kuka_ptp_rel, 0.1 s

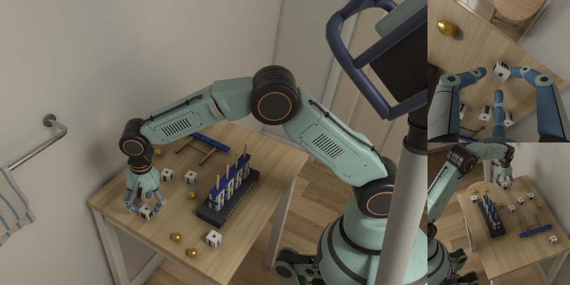R joints -20 34 76 -4 59 26, 536 195 55, -1 0 -100, 100 -9 -1, 50, tips 0 -33 147, 28 17 147, -28 17 147. Torso joints 152. Base. Camera 101 727 880, 30 -69 -66, -91 -42 3

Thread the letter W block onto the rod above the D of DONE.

PTP_REL {A1 -0.02, A2 0.24, A3 -0.30, A4 0.00, A5 0.07, A6 0.01}
GRIP(49.8)
